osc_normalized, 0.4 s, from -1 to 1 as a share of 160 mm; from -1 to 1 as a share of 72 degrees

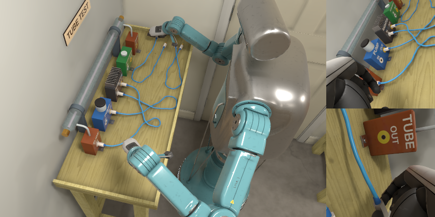R 510 -471 41, 6 -58 -82, 99 11 0, 2, tips 18 33 106, 18 58 108, 6 44 68. L 414 342 177, 0 0 -100, -69 72 0, 15, tips 17 -26 107, 17 -69 107, 6 -43 74. Base. Camera 267 761 1108, 8 -57 -81, -98 -21 5

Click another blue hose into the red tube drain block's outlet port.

[0.030, 0.246, 0.076, 0.011, 0.005, 0.427, 1.00, 0.007, 0.028, -0.018, 0.007, -0.023, -0.018, 0.000, 0.000, -0.017, 0.000, 0.000, 0.000, 0.000, 0.000, 0.000, 0.68, 0.000, 0.000, 0.000, 0.000, 0.000, 0.000, 0.000, 0.000, 0.000, 0.000, 0.000, 0.000]
